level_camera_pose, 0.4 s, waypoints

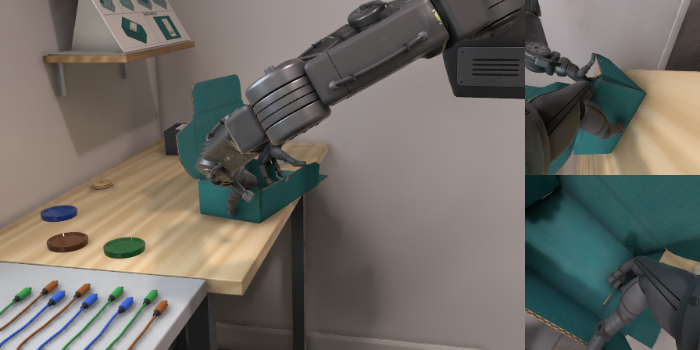R 38 413 1378, 47 84 -27, -73 54 42, 80, tips 12 -31 88, 18 62 106, 3 61 105, -11 62 102, -24 53 91. L -65 414 1208, -25 89 39, -58 18 -79, 22, tips 13 -23 104, 17 -58 106, 4 -57 106, -11 -54 103, -23 -54 91. Base. Camera 1221, -1 28 96, 100 3 0
R509603594547584473427554542080t500500500i500500500m500500500r500500500l500500500 L484604552475589539442518421022t500500500i500500500m500500500r500500500l500500500 B500500500

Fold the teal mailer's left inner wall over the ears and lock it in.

R510604595547584473427554542077t500503502m500501500r500499500 L484607552474589538442518420020t499499501i500501500r500501500
